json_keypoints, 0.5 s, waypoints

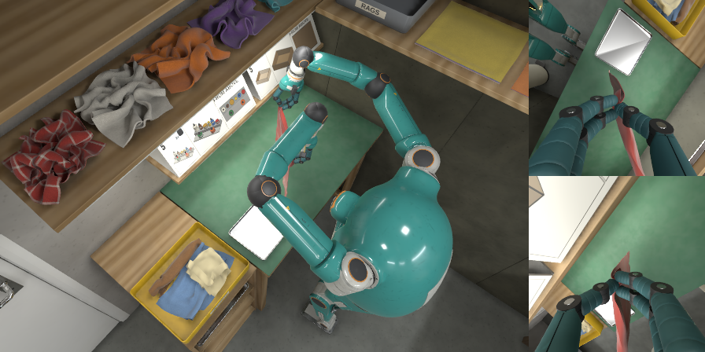R 578 -208 323, 17 18 -97, -66 -71 -25, 0, tips 0 -6 143, 12 5 145, -12 6 145. L 395 -37 324, 13 13 -98, 87 46 18, 0, tips 0 5 145, 12 -7 145, -12 -5 147. Base. Camera 41 611 1422, 31 -41 -86, -78 -62 1
{"right": {"points": [557.9, -229.2, 439.3, 584.5, -200.5, 325.4, 571.2, -214.6, 320.5], "thumb": [0.0, -5.9, 142.8], "index": [11.5, 5.2, 144.7], "middle": [-11.5, 5.7, 144.9]}, "left": {"points": [379.3, -52.5, 441.6, 403.9, -31.9, 325.5, 386.5, -41.1, 321.9], "thumb": [0.0, 5.3, 144.8], "index": [11.5, -6.7, 145.1], "middle": [-11.5, -5.2, 147.2]}, "base": [0.0, 0.0, 0.000]}

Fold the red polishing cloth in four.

{"right": {"points": [581.3, -190.2, 443.9, 606.1, -156.6, 331.0, 594.8, -172.2, 325.6], "thumb": [0.0, 4.3, 137.6], "index": [11.5, -2.8, 141.1], "middle": [-11.5, -2.6, 140.5]}, "left": {"points": [381.5, -36.2, 446.6, 403.4, -14.3, 330.3, 386.2, -24.0, 326.9], "thumb": [0.0, -10.8, 135.9], "index": [11.5, 2.4, 141.2], "middle": [-11.5, 10.0, 139.6]}, "base": [-0.1, -0.1, 0.000]}
